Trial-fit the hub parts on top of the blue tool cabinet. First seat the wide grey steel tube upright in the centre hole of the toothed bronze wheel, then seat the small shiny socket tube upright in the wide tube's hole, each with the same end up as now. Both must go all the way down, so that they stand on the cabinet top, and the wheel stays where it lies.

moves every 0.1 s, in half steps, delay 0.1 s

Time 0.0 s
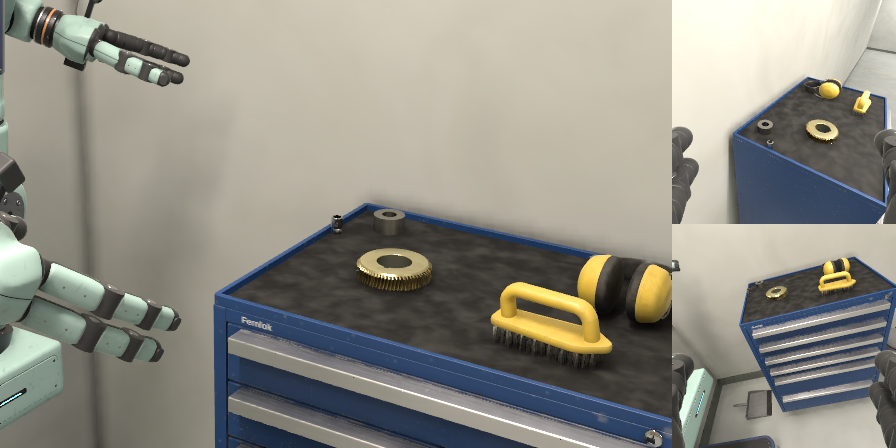C521 R444600470541545579578528444152t500408677i515590678m485590678e338544452 L434603676594532494499485401152t500592677i515409678m485409678e384531607

hold
L506502500t500496500i500504500m500504500
L515506500501498503500t500493500i500508500m500508500
L530512501501496507500t500490500i500510500m500510500
L540516503503494510500t500490500i500510500m500510500
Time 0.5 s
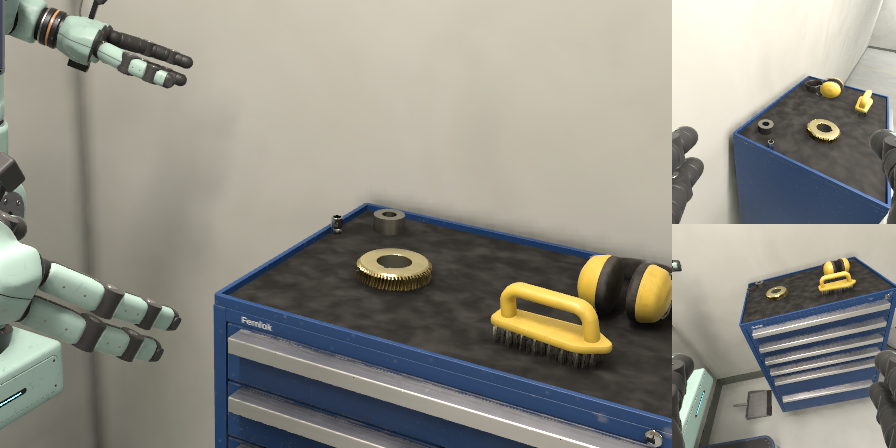C521 R444600470541545579578528444152t500408677i515590678m485590678e338544452 L437604676594534496501485401145t500585677i515418678m485418678e384531606

L552520504502494512500t500491500i500510500m500510500
L561524503502492516500t500493500i500510500m500510500
L568528504504492517500t500494500i500511500m500511500
L571528505504490517500t500494500i500511500m500511500
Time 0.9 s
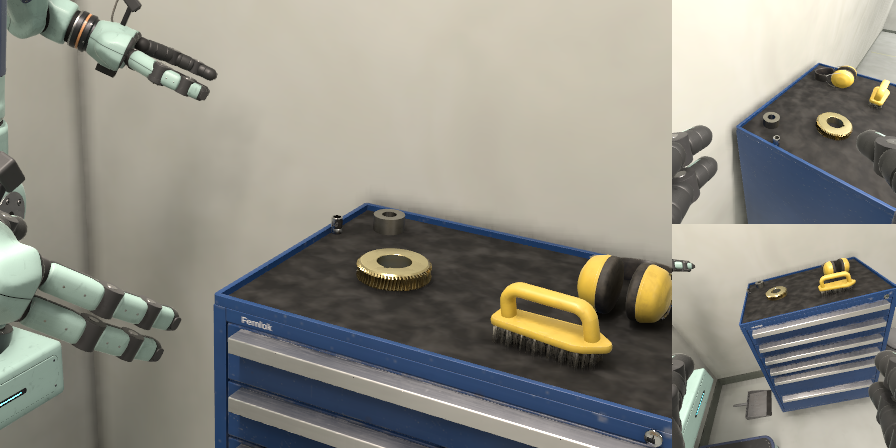C521 R444600470541545579578528444152t500408677i515590678m485590678e338544452 L450610677590544500506487401121t500574677i515430678m485430678e386531602

L574530504504490517500t500493500i500511500m500511500
L574528504504490517500t500493500i500511500m500511500e522502483
L572528503504490517500t500492500i500511500m500511500
L571530505504490517500t500492500i500511500m500511500
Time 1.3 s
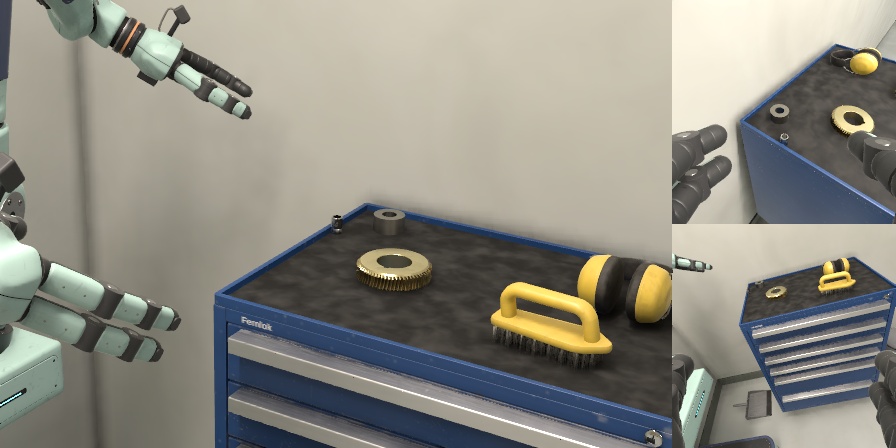C521 R444600470541545579578528444152t500408677i515590678m485590678e338544452 L465616678584554506514490401099t500566677i515444678m485444678e390532600

L573530506504490517500t500491500i500505500m500505500
L573530506504490517500t500491500i500504500m500504500
L574530504504490517500t500491500
L572532503504490517500t500502500i500501500m500501500
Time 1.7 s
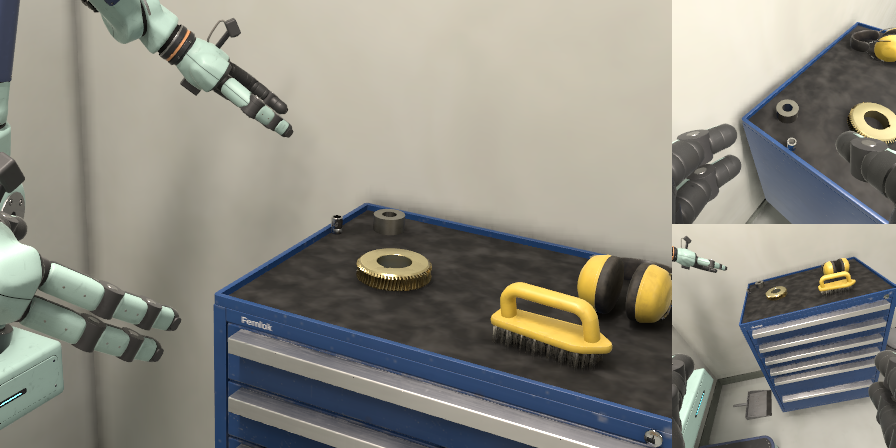C521 R444600470541545579578528444152t500408677i515590678m485590678e338544452 L480623679576564512521494402082t500555677i515450678m485450678e394532603

L571532505504492517500t500495499i500508499m500508499
L571532505504492517500t500499500i500501500m500501500
L569532504504490517500t500496500
L563530504505492515500t500497500i500501500m500501500
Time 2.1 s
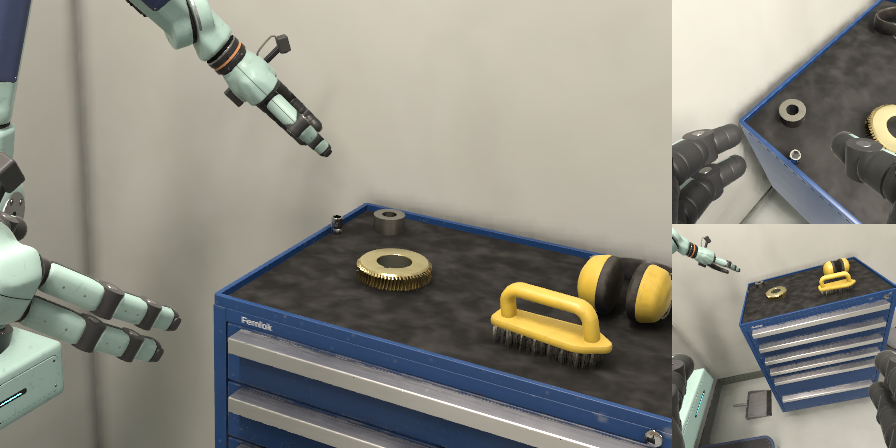C521 R444600470541545579578528444152t500408677i515590678m485590678e338544452 L495630681567572518527499404077t500553677i515453678m485453678e399534610

L557526504504492512500i500499500m500499500
L544520503503494510500i500499500m500499500
L532514502501496507500
L525512502502496505500e513508522
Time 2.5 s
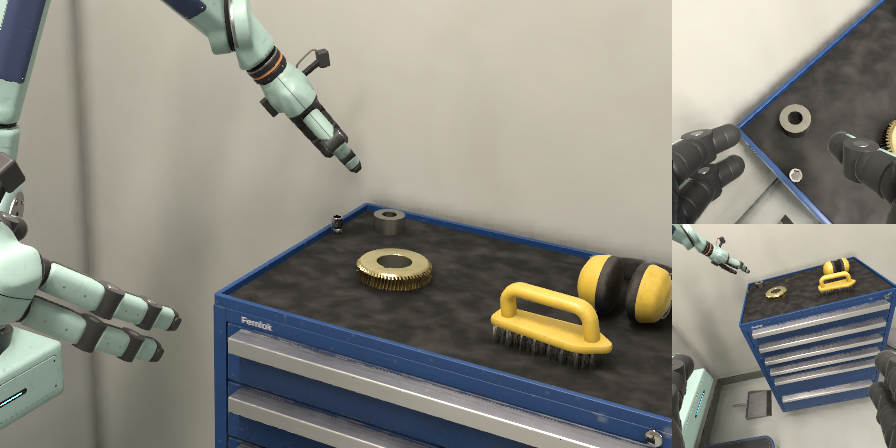C521 R444600470541545579578528444152t500408677i515590678m485590678e338544452 L504635681561577522530503405076t500550677i515452678m485452678e404536617

L525512502502496505500e508508527
L525514502501498507500e506510533
L521512502e504510534
L515510500500498504500e499508534
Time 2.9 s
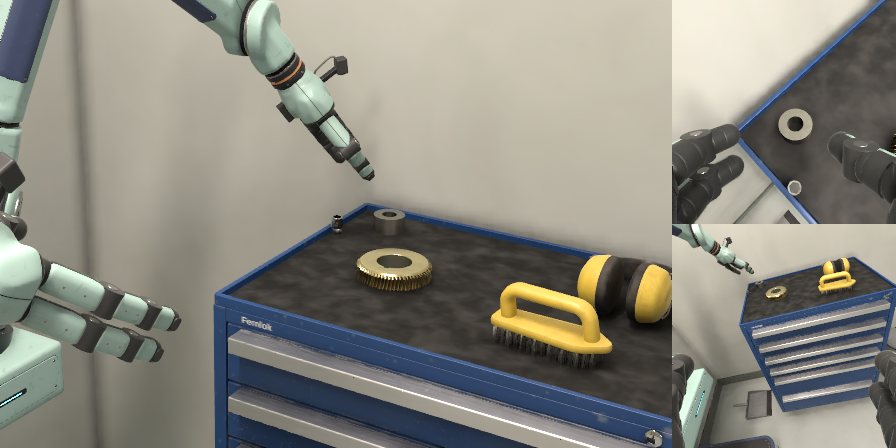C521 R444600470541545579578528444152t500408677i515590678m485590678e338544452 L509638682557579523532505405076t500550677i515452678m485452678e405538623

L513508499
L514508502501498503500
L513510499500498504500
L513510499
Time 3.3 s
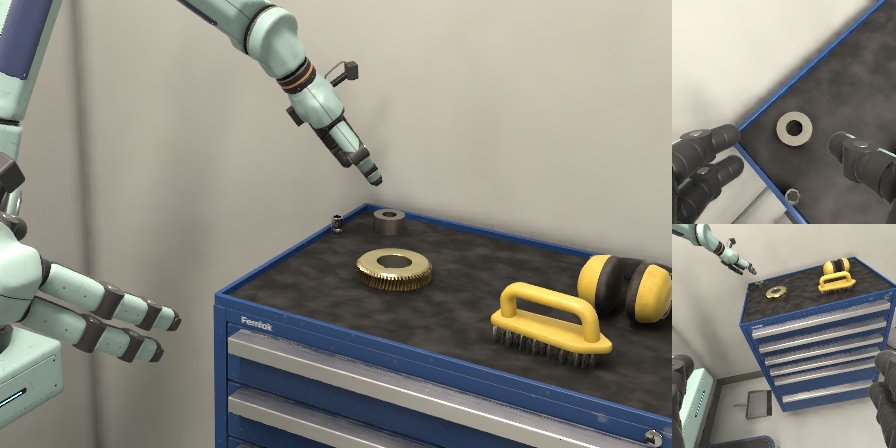C521 R444600470541545579578528444152t500408677i515590678m485590678e338544452 L512640681554580524533506406076t500550677i515452678m485452678e404540631

L514506503501498503500
L514504503
L514506502501498503500
L514508502501496503500
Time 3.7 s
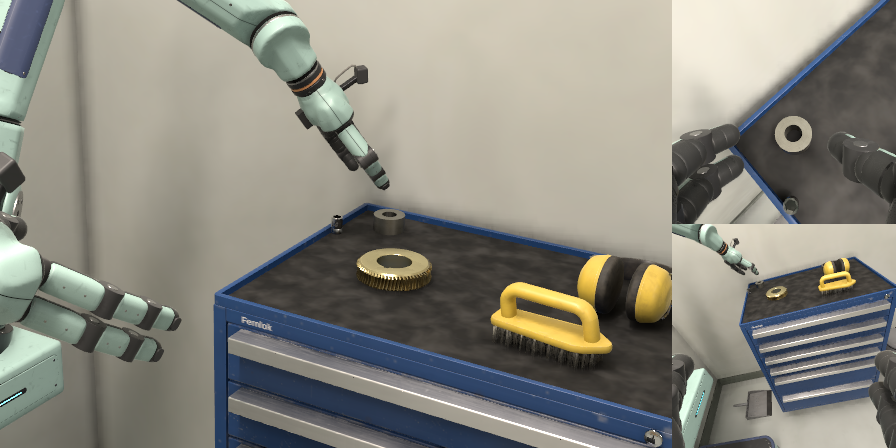C521 R444600470541545579578528444152t500408677i515590678m485590678e338544452 L515641682553581525534507406076t500550677i515452678m485452678e404543639

L519514501502496505500e508522538
L524520503502498505500e516530545
L531524504502498505500
L530528501502498505500
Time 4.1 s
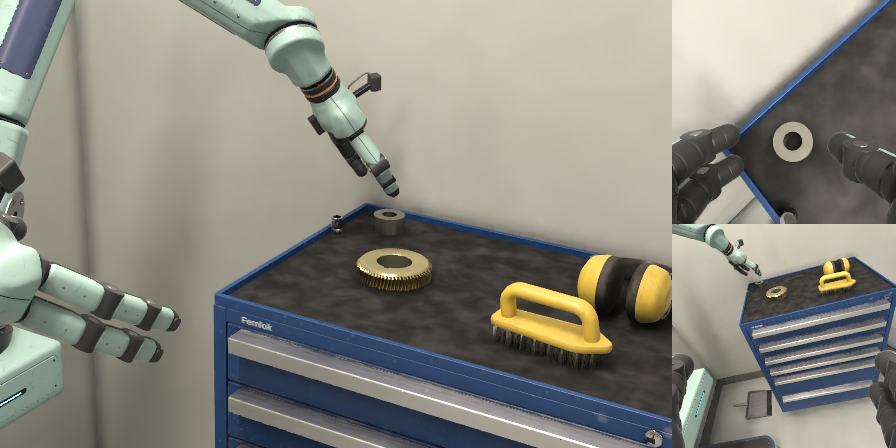C521 R444600470541545579578528444152t500408677i515590678m485590678e338544452 L520645683549583527535510407076t500550677i515452678m485452678e407549647

L526530500500498504500
L519528501
L510524502
L504514502
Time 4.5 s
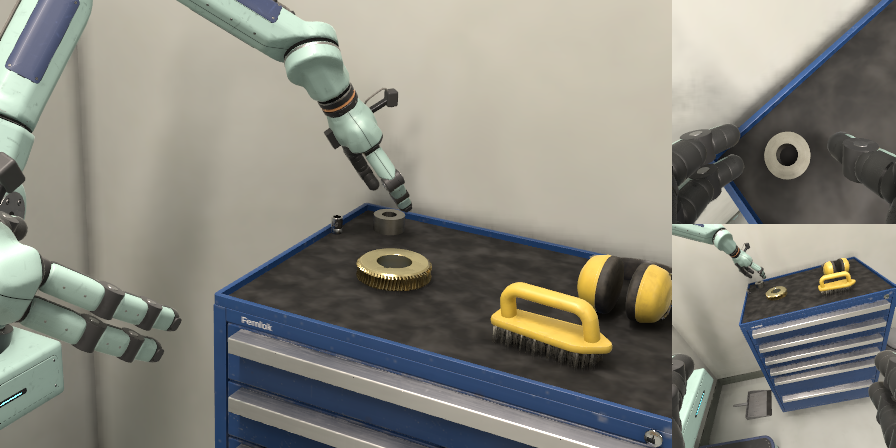C521 R444600470541545579578528444152t500408677i515590678m485590678e338544452 L524651683547584528536510407076t500550677i515452678m485452678e412554652

hold
L501500498
hold
hold
L502512501t500498500i500502500m500502500
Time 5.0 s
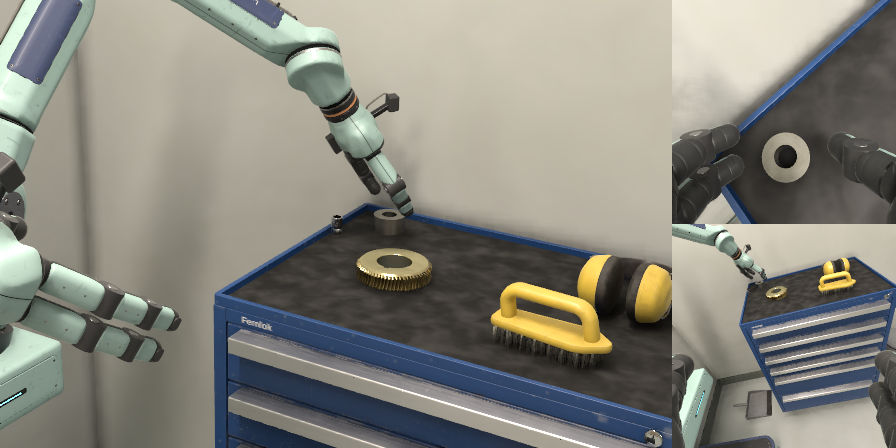C521 R444600470541545579578528444152t500408677i515590678m485590678e338544452 L524652683547584528536510407076t500550677i515452678m485452678e412554652

L506524502t500495500i500505500m500505500
L507532503t500495500
L506530502t500494500i500506500m500506500
L502524501t500493500i500507500m500507500
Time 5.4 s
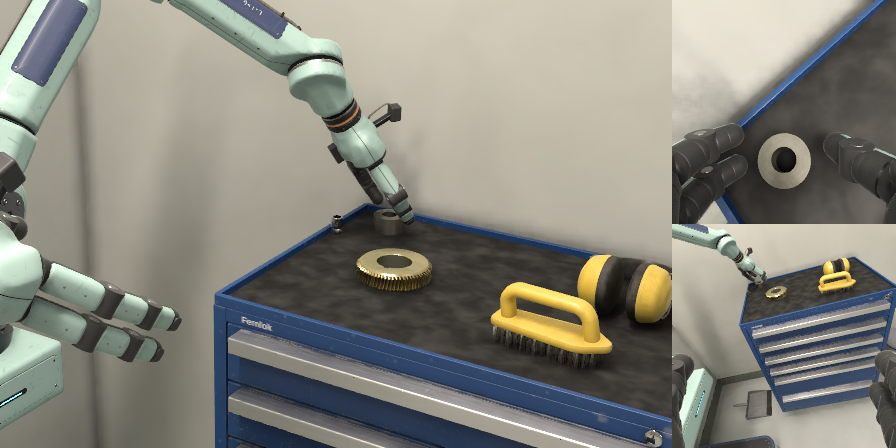C521 R444600470541545579578528444152t500408677i515590678m485590678e338544452 L525658683547584528536510407066t500545677i515457678m485457678e415557655

L500516500t500490500i500510500m500510500
L498510499t500489500i500511500m500511500
Lt500489500i500512500m500512500
Lt500489500i500512500m500499500
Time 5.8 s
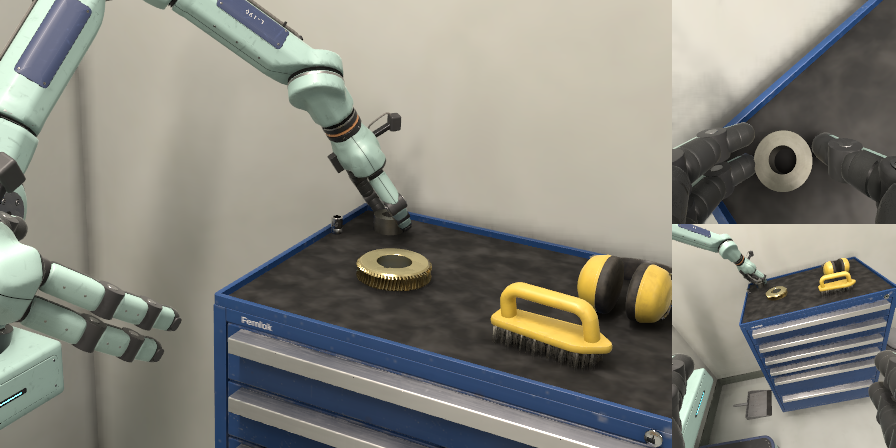C521 R444600470541545579578528444152t500408677i515590678m485590678e338544452 L525660683547584528536510407044t500534677i515469678m485466679e415558655

Lt500499500i500507500m500502500
Lt500490497i500504498m500510497
Lt500483493i500509495m500521494
Lt500474490i500514494m500526492
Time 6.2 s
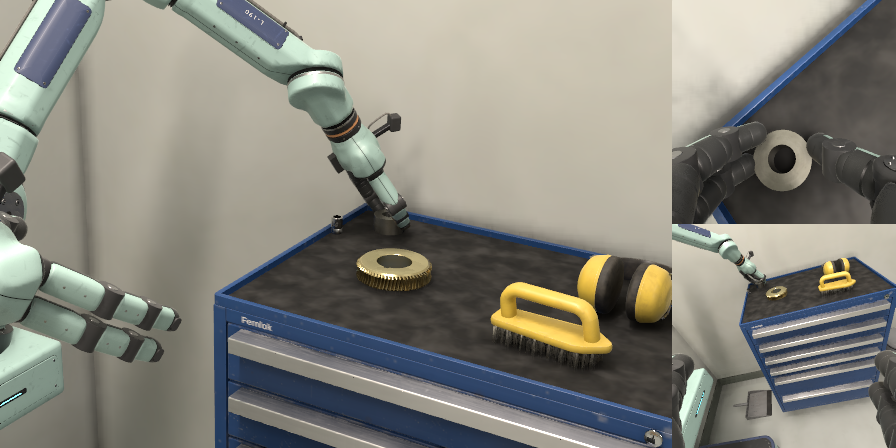C521 R444600470541545579578528444152t500408677i515590678m485590678e338544452 L525660683547584528536510407036t500530677i515478676m485465679e416558655

Lt500476491
Lt500476491i500509497m500528492
Li500504499m500530491
Lt500478492
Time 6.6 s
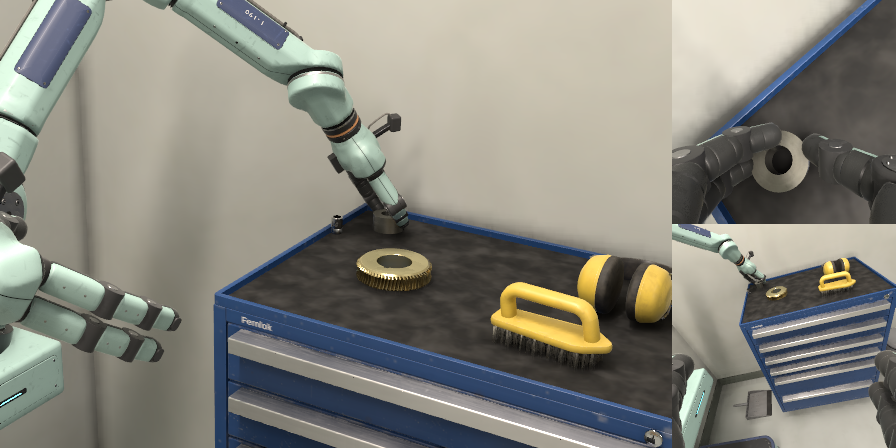C521 R444600470541545579578528444152t500408677i515590678m485590678e338544452 L525660683547584528536511407028t500527675i515490672m485463679e416558655

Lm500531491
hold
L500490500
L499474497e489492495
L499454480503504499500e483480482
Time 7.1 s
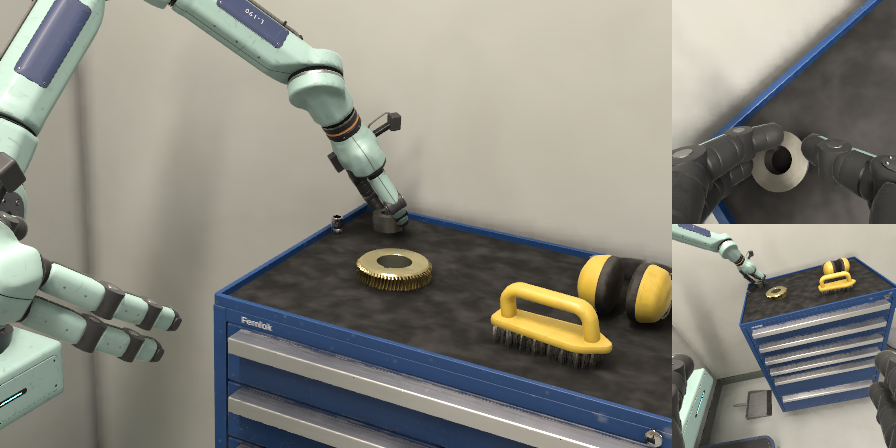C521 R444600470541545579578528444152t500408677i515590678m485590678e338544452 L525658683547584528536510407027t500526675i515491672m485462679e415557655

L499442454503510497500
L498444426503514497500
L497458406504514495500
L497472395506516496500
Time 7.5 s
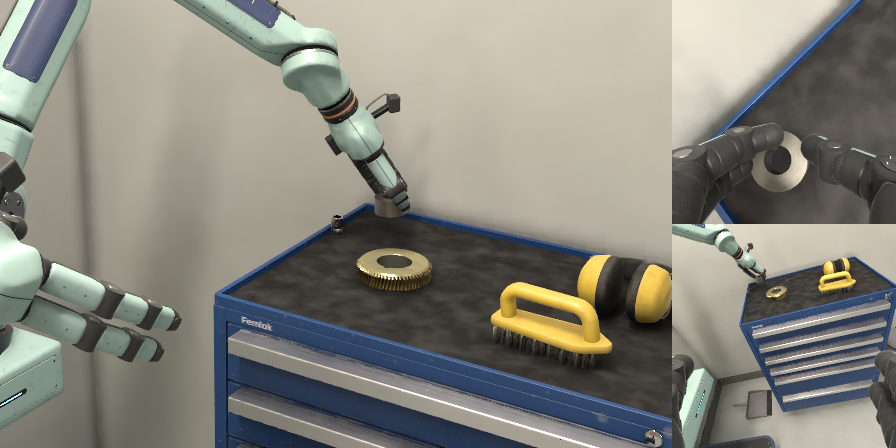C521 R444600470541545579578528444152t500408677i515590678m485590678e338544452 L525648670552582526528512405027t500526675i515491672m485462679e411549645

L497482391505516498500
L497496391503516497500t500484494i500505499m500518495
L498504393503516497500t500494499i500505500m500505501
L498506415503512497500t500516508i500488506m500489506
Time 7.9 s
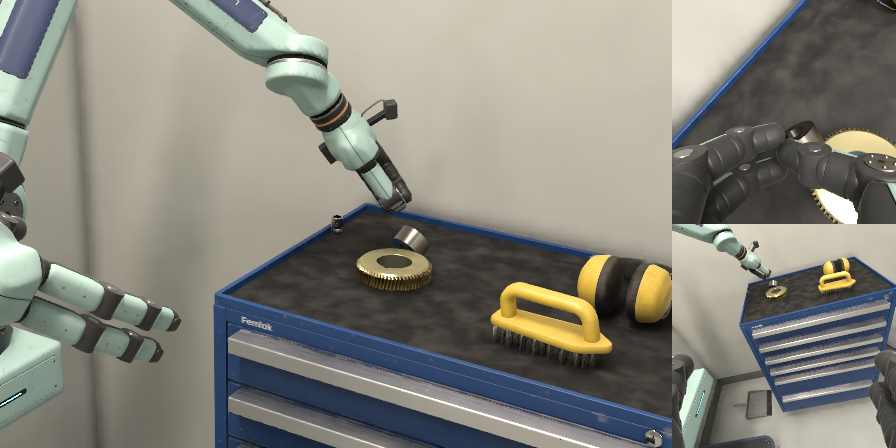C521 R444600470541545579578528444152t500408677i515590678m485590678e338544452 L525646647557579523517515403000t500505668i515492672m485492672e410544636

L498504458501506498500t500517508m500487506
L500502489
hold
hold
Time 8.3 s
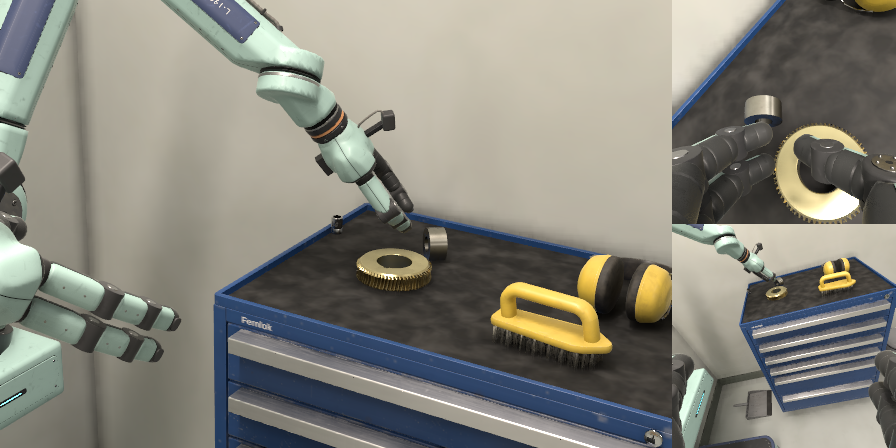C521 R444600470541545579578528444152t500408677i515590678m485590678e338544452 L524646641558579522515516402018t500521676i515480678m485480678e410544635

hold
L500500504t500504500i500497500m500497500
L502502512t500507500i500493500m500494500
L501502518499502502500t500510500i500491500m500491500
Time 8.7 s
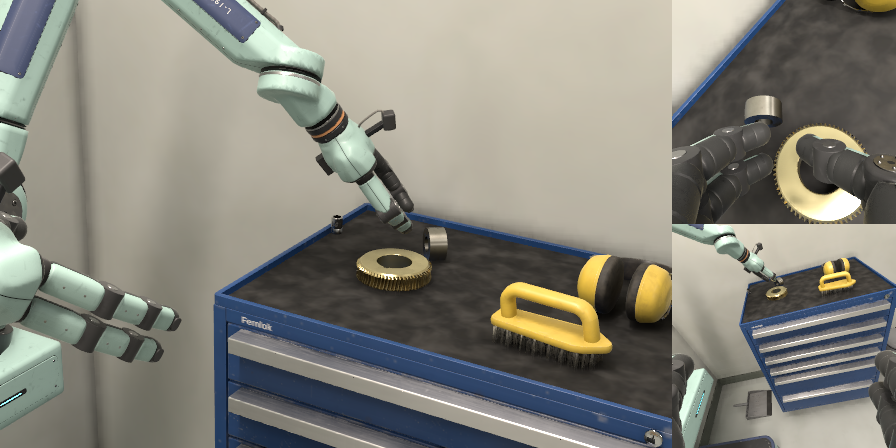C521 R444600470541545579578528444152t500408677i515590678m485590678e338544452 L525646642558579521515515402025t500525676i515477678m485477678e410544635

L502502522499504502500t500511500i500489500m500489500
L504504528497504501500t500511500i500489500m500488500
L505506530497504501500t500511500i500488500m500488500
L505508536497504501500t500511500i500488500m500488500
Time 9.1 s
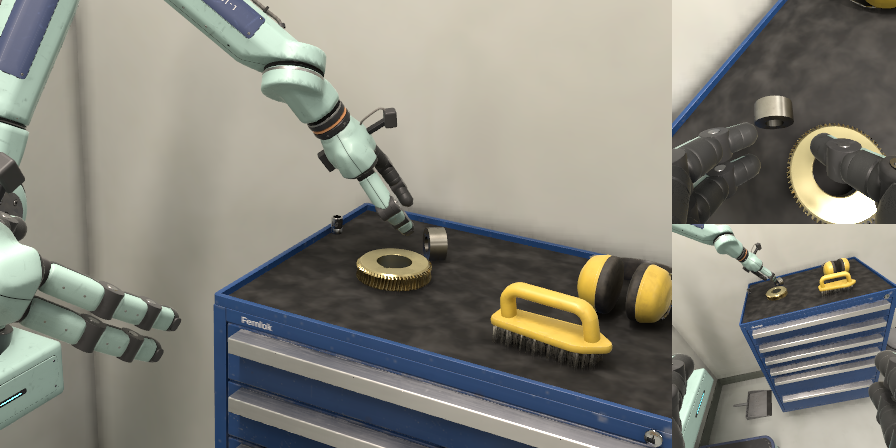C521 R444600470541545579578528444152t500408677i515590678m485590678e338544452 L525647648558580519512514402052t500538676i515464678m485464678e410545638

L506510539497504501500t500511500i500488500m500488500
L507510542499504502500t500509500i500491500
L508512540499504502500t500505500
L509514536497504501500
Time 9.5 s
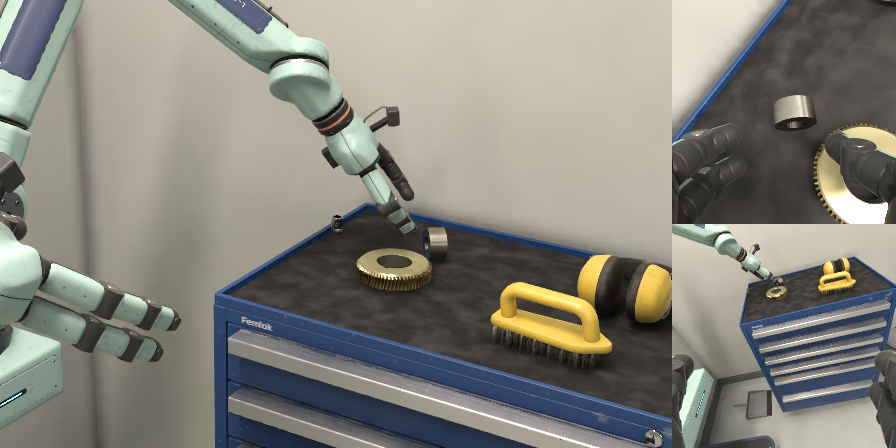C521 R444600470541545579578528444152t500408677i515590678m485590678e338544452 L527650656557581516509513401074t500549676i515452678m485453678e411548643

L509512532497502501500
L508510527499502502500
L508510523499504502500
L508510518e502522531
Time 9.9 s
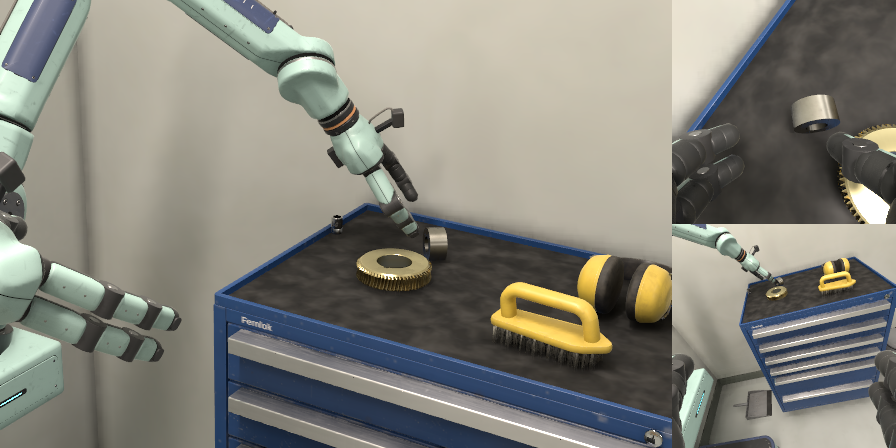C521 R444600470541545579578528444152t500408677i515590678m485590678e338544452 L529652662556582514507512401075t500549676i515452678m485452678e412552649

L509510515497502501500e502520527
L509506510e505514515
L507504505e505508509
hold
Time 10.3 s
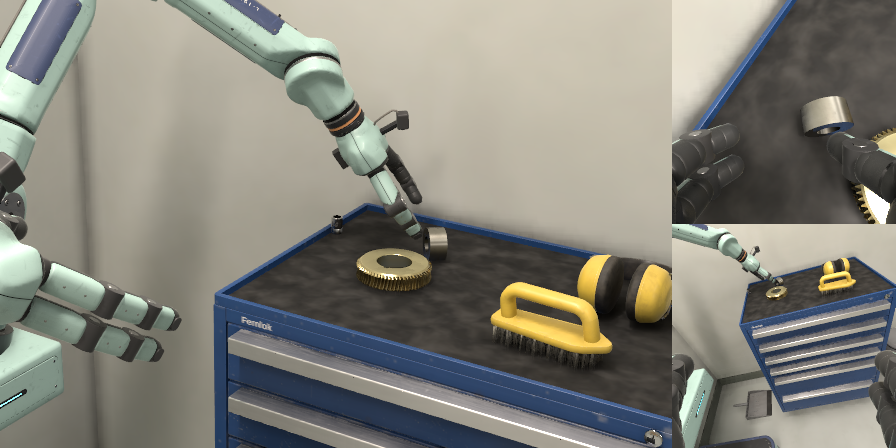C521 R444600470541545579578528444152t500408677i515590678m485590678e338544452 L530654664556582512506511401075t500549676i515452678m485452678e413555653

L502500501
hold
hold
hold
L508500501
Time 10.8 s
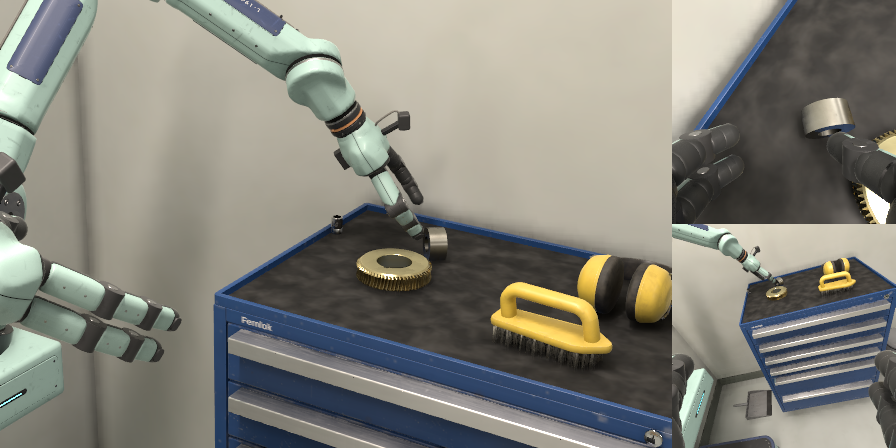C521 R444600470541545579578528444152t500408677i515590678m485590678e338544452 L531654664556582512506511401075t500549676i515452678m485452678e413555653

L518502503
L523498503
L521492502
L518486503
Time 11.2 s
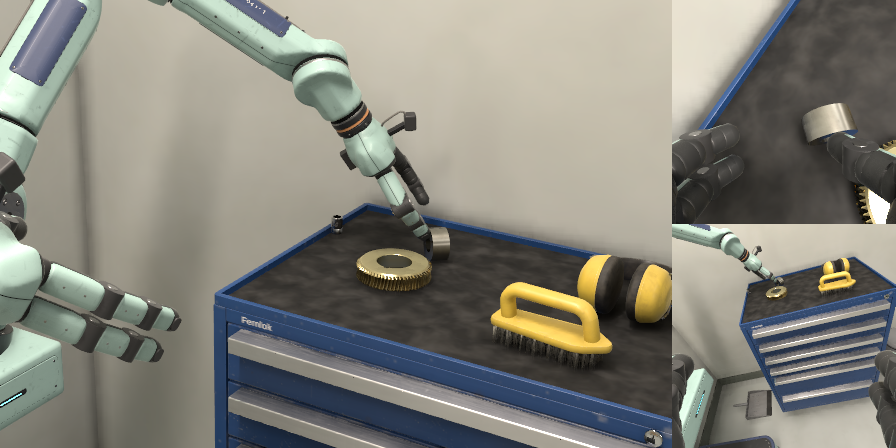C521 R444600470541545579578528444152t500408677i515590678m485590678e338544452 L534654664556582512505511401075t500550676i515452678m485452678e416558655

L518488503
L520492504
L521494502
L523494503
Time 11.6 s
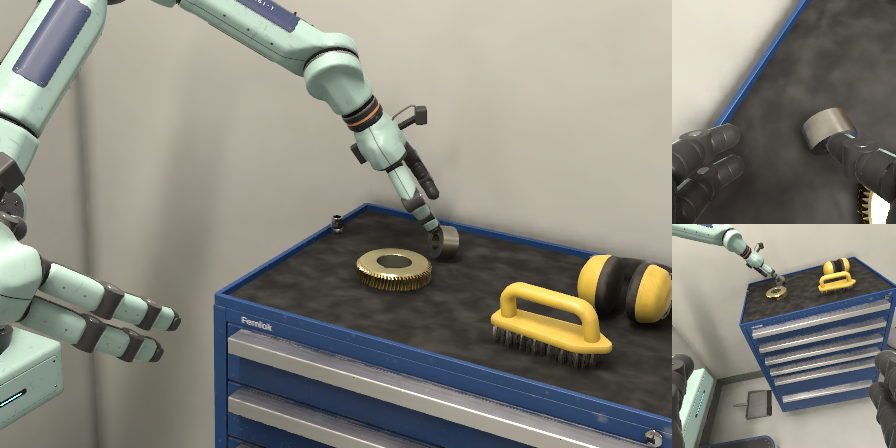C521 R444600470541545579578528444152t500408677i515590678m485590678e338544452 L538652665556582512506511401075t500550676i515452678m485452678e418560656

L523496503
L523496496
L526494489500498500500
L529496475
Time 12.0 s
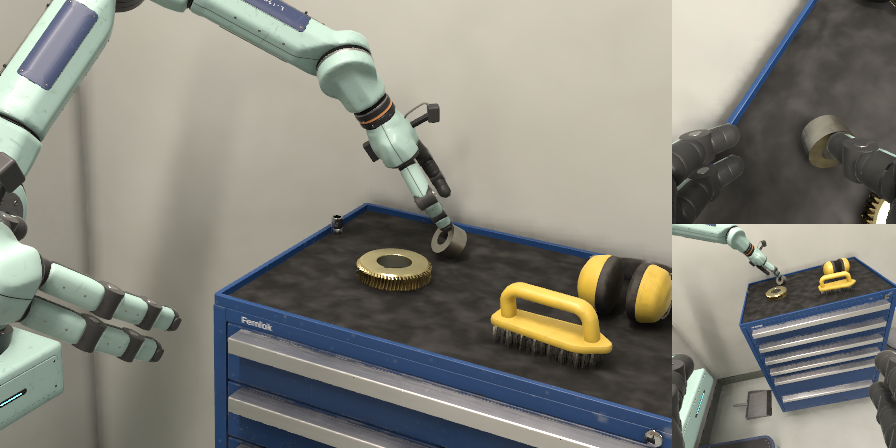C521 R444600470541545579578528444152t500408677i515590678m485590678e338544452 L543651665556582512506511401075t500550676i515452678m485452678e422562656

L532498463502496501500
L530502458501496503500e532512489
L525504460
L516510472500498500500
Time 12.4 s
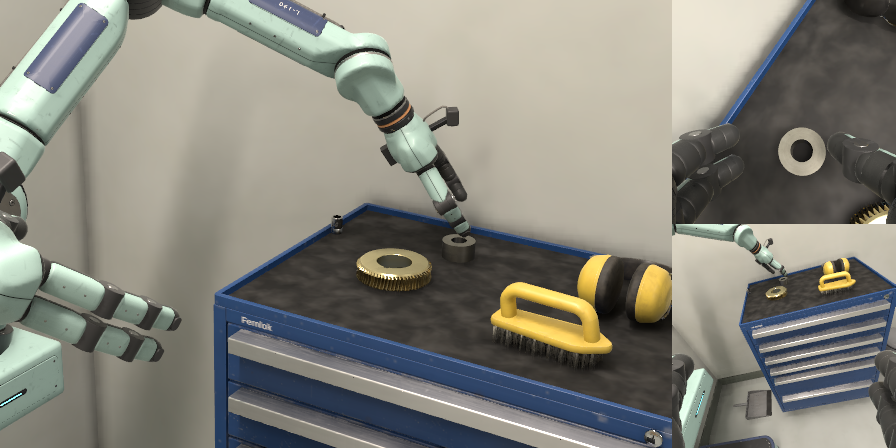C521 R444600470541545579578528444152t500408677i515590678m485590678e338544452 L549651658554583514508511401075t500550676i515452678m485452678e428565654

L510510480500498500500
hold
L502500496
hold
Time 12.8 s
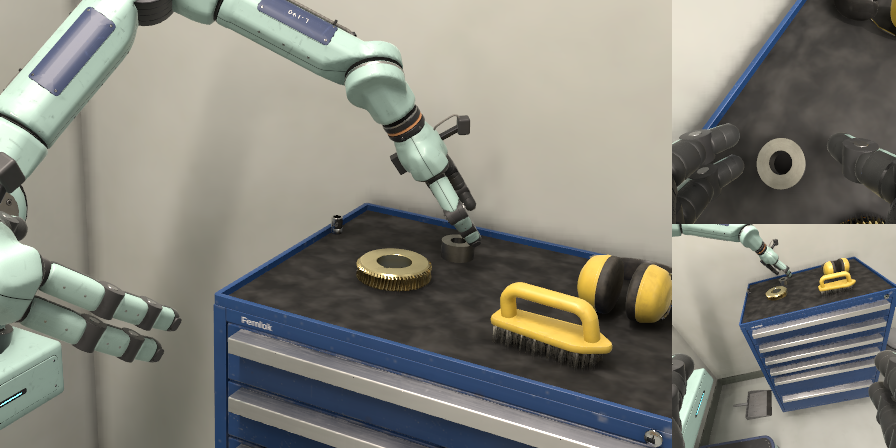C521 R444600470541545579578528444152t500408677i515590678m485590678e338544452 L551652654554583514509511401075t500550676i515452678m485452678e430565653

L500500500
hold
L499506502t500496500i500503500m500503500
L499518508t500495500i500505500m500505500
L498528510t500495500
L499532508t500499500i500500501m500500501
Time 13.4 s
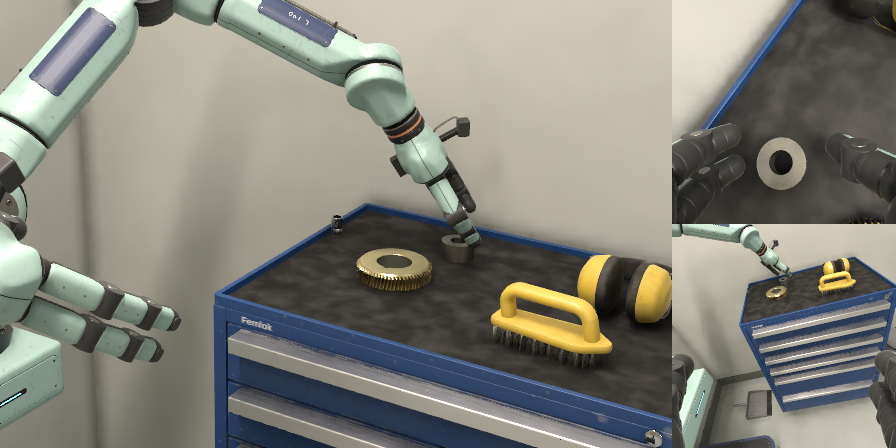C521 R444600470541545579578528444152t500408677i515590678m485590678e338544452 L551655655554583514509511401069t500546676i515455678m485455678e431567654

L499526502t500493499i500505500m500505500
L498520499t500499500i500501500m500501500
L500512500t500496500i500505500m500505500
Lt500495501i500506500m500506500
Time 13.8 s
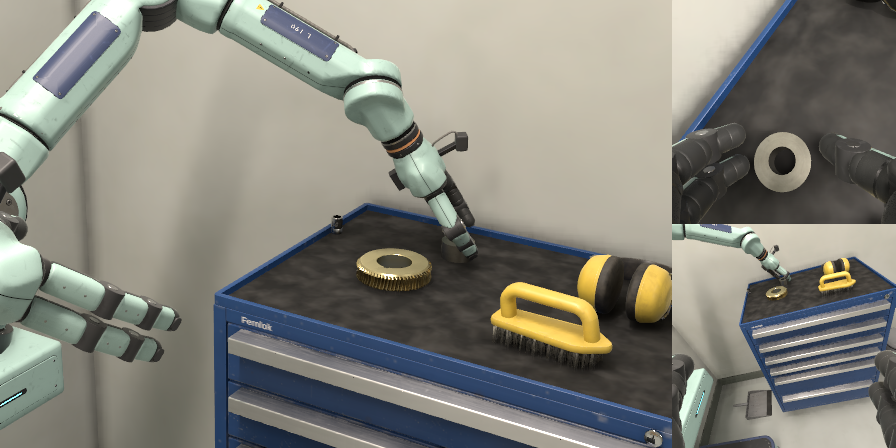C521 R444600470541545579578528444152t500408677i515590678m485590678e338544452 L551660656554583514509511401062t500542676i515458678m485458678e432568655

L500500500t500491500i500510500m500510500
Lt500489500i500511500m500511500
Lt500489500i500512500m500512500
Lt500496500i500512500m500499500
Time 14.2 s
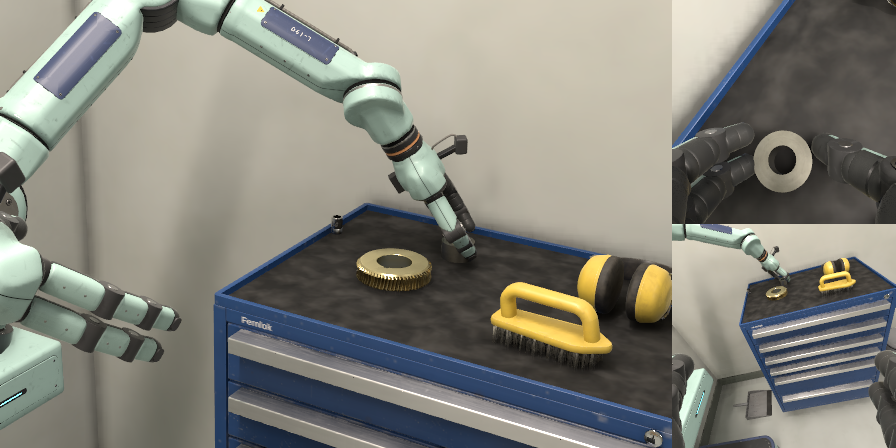C521 R444600470541545579578528444152t500408677i515590678m485590678e338544452 L551660656554583514509511401044t500534677i515468678m485466679e432568655

Lt500495498i500502499m500506498
Lt500485495i500506497m500514496
Lt500476491i500512494m500522493
Lt500474490i500514495m500524493
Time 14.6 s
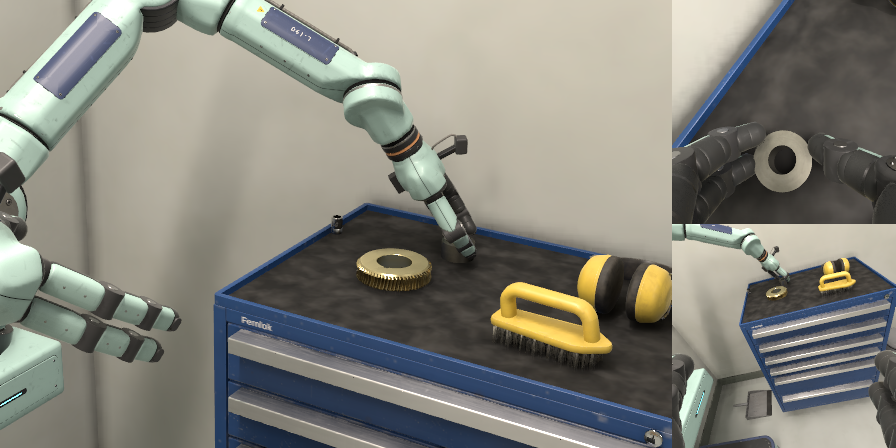C521 R444600470541545579578528444152t500408677i515590678m485590678e338544452 L551660656554583514509511401038t500531676i515477676m485465678e432568655

Lt500475491i500511497m500527493
Lt500478492m500529492
Li500502500m500531492
L500496500m500531491
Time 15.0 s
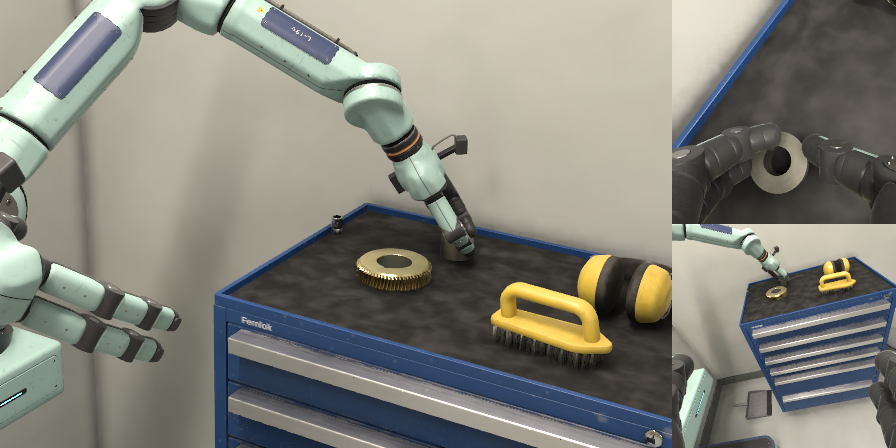C521 R444600470541545579578528444152t500408677i515590678m485590678e338544452 L551660656554583514509511401029t500527675i515489672m485462679e432568655

L498484499
L495466496501500498500
L481450484503500497500
L462442467504500495500e459450473
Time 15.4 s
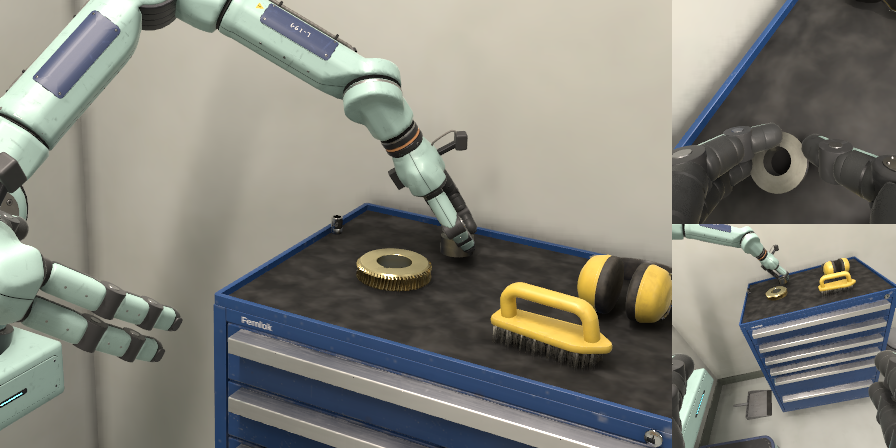C521 R444600470541545579578528444152t500408677i515590678m485590678e338544452 L550656655555582515509511401029t500527675i515489672m485462679e429564653

L443450449504500495500
L430466437504500495500
L426482433506500496500
L426492433506500496500
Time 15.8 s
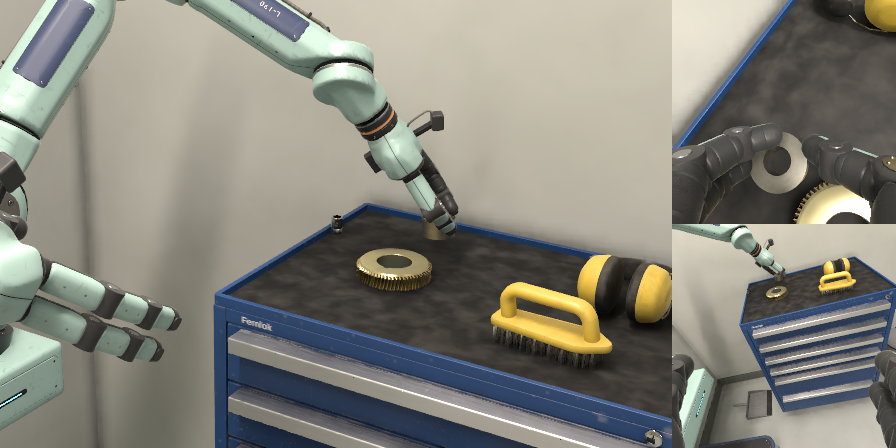C521 R444600470541545579578528444152t500408677i515590678m485590678e338544452 L538648644558580517510514401029t500527675i515489672m485462679e418550642

L435504441504500495500
L447512455503500497500
L466520471503500499500
L483522484
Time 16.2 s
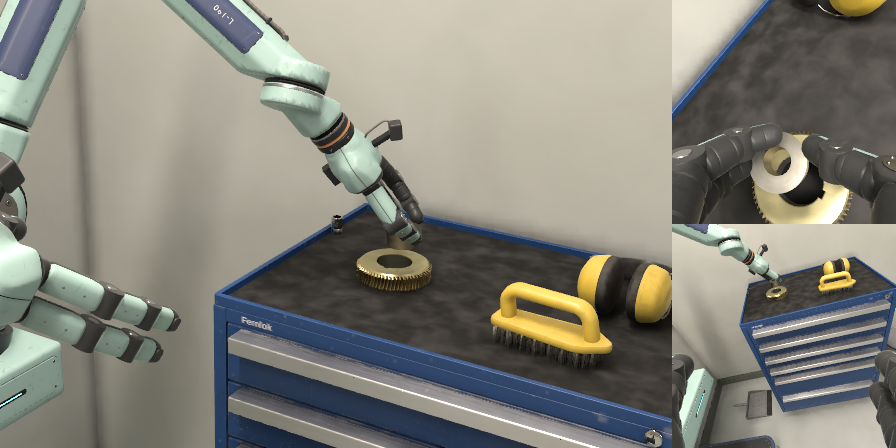C521 R444600470541545579578528444152t500408677i515590678m485590678e338544452 L526649633561577520510518402029t500527675i515489672m485462679e412544634

L494518493500500500500
L498508499
L497502501
hold
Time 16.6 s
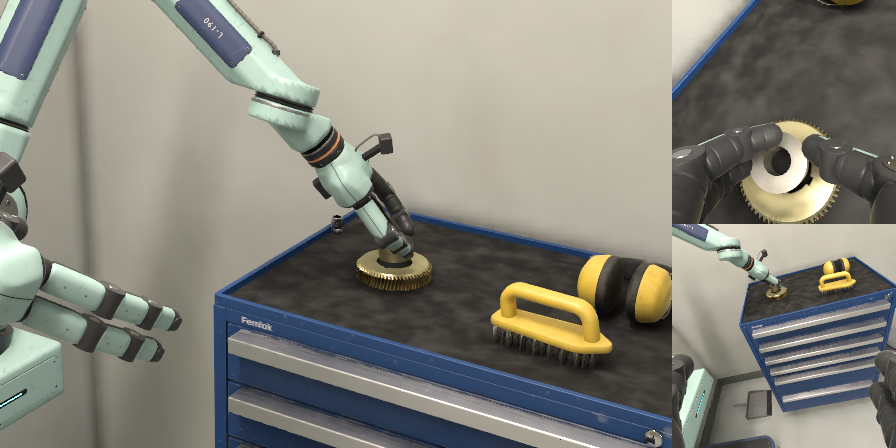C521 R444600470541545579578528444152t500408677i515590678m485590678e338544452 L525652632561577520510518402029t500527675i515489672m485462679e413545635

hold
L501502498
L502506496499500502500t500480493m500532490
L500508496
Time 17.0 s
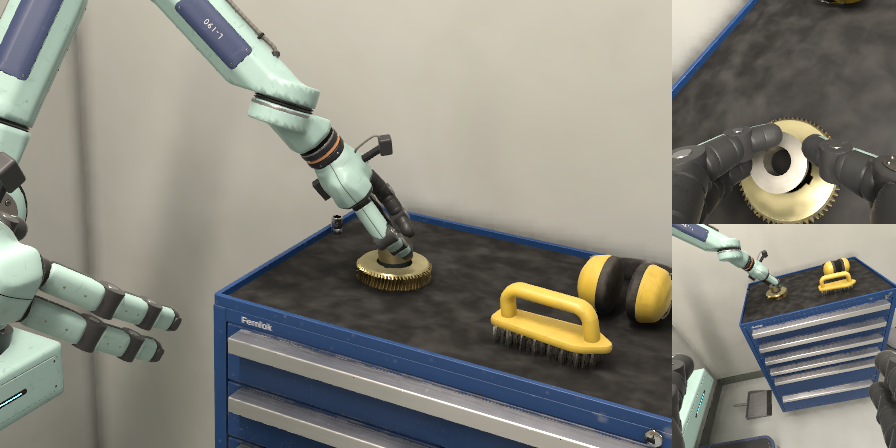C521 R444600470541545579578528444152t500408677i515590678m485590678e338544452 L525653632561577520510517402029t500527675i515489672m485462679e414545636

L498506499
L496504498
L494500498
L494500498
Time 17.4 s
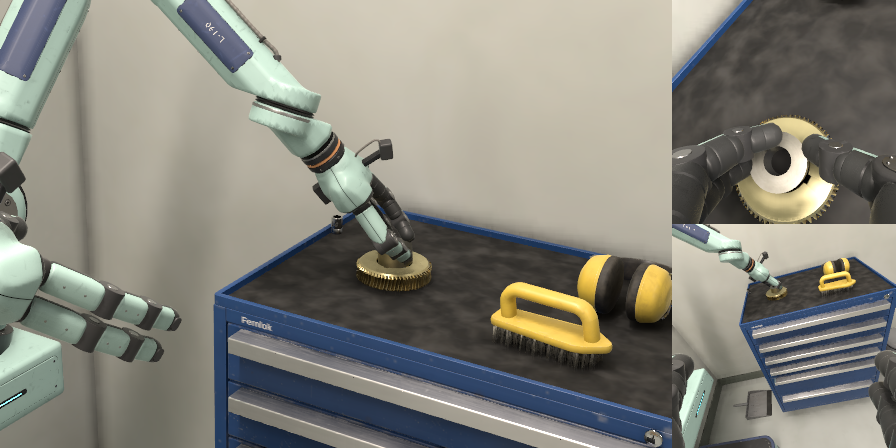C521 R444600470541545579578528444152t500408677i515590678m485590678e338544452 L524654632560577520510517402029t500527675i515489672m485462679e414546636

L494500500
L497502501498500504500
L500502500498500510500
L503502499497500512500
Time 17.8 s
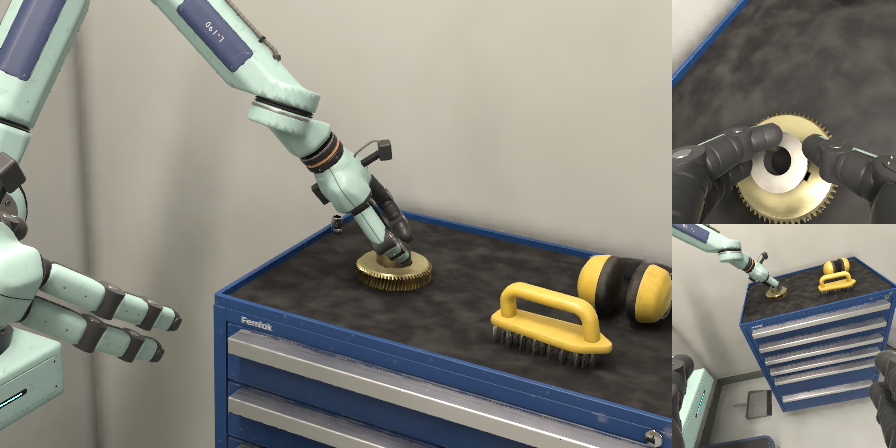C521 R444600470541545579578528444152t500408677i515590678m485590678e338544452 L524654632558579519510517402029t500527675i515490672m485462679e415546636

L504502500497500512500
L503504499496500509500
L503504499498500506500
hold
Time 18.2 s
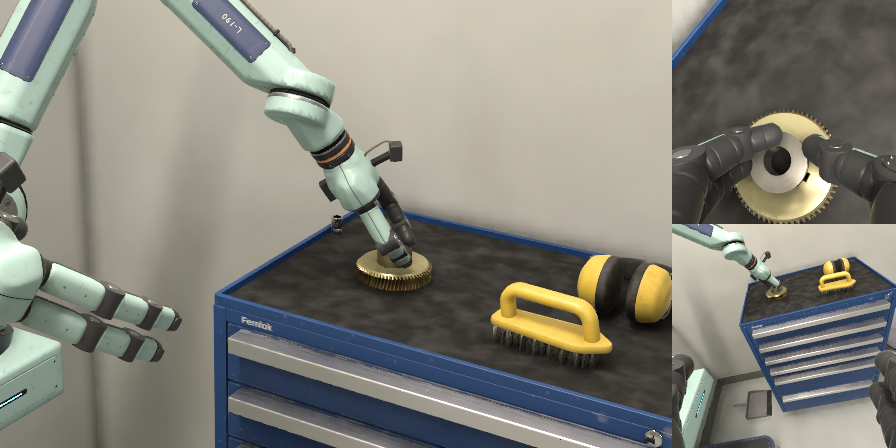C521 R444600470541545579578528444152t500408677i515590678m485590678e338544452 L525656632553583518508516402029t500527675i515490672m485462679e417548638

hold
hold
L500498500t500485495i500501500m500525493
Lt500495499i500501500m500509499
L500496500t500501500i500499500m500500501
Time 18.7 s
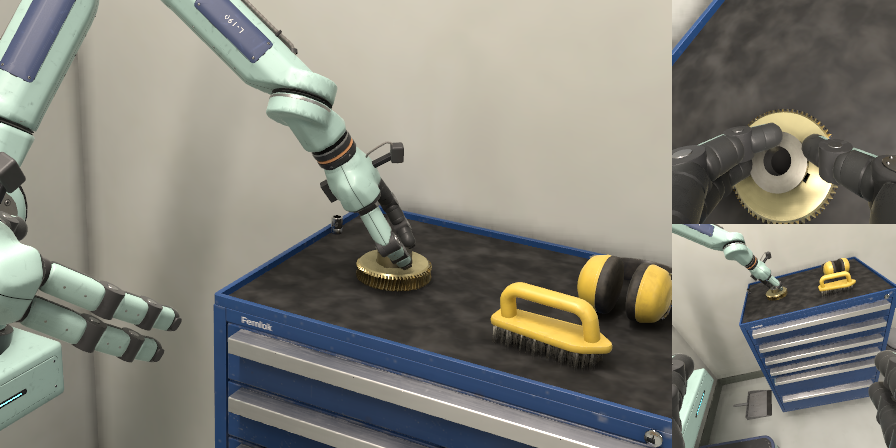C521 R444600470541545579578528444152t500408677i515590678m485590678e338544452 L525656632553583518508516402029t500527675i515490672m485462679e417548638

L500496500m500499500
L500494500t500500499i500498500
Lt500503500i500492502m500498499
Lt500508501i500482504m500495499
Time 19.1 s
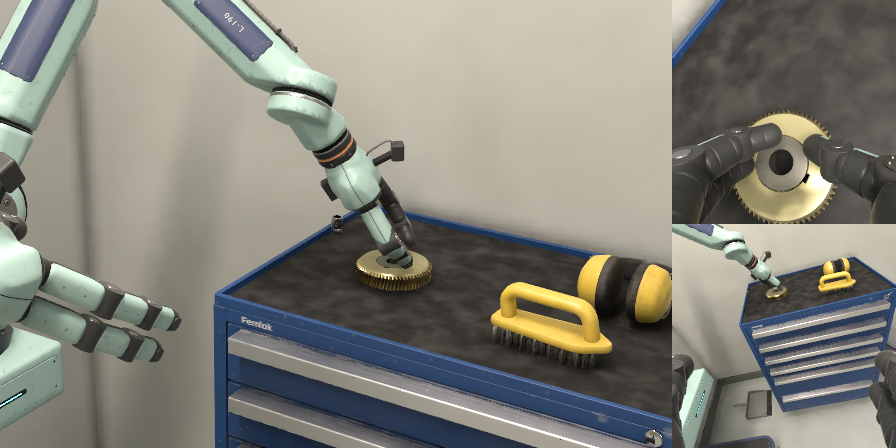C521 R444600470541545579578528444152t500408677i515590678m485590678e338544452 L525655632553583518508516402031t500528675i515488672m485461679e417548638

Lt500511501i500477504m500493499
Li500481503m500496499
Li500488502m500499500
Lm500502500
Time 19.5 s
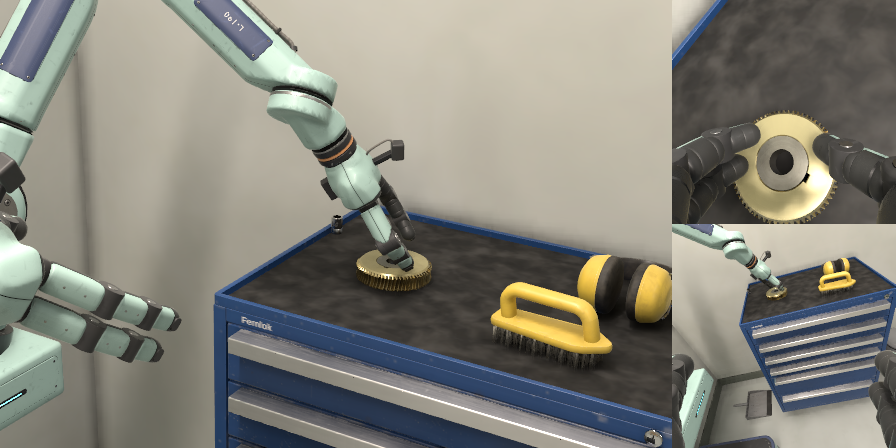C521 R444600470541545579578528444152t500408677i515590678m485590678e338544452 L525655632553583518508516402055t500539676i515466677m485456678e417548638

L498492504
L497478507m500503500
L488468525t500497500i500503500m500503500
L476468549501502503500t500494500i500507500m500506500
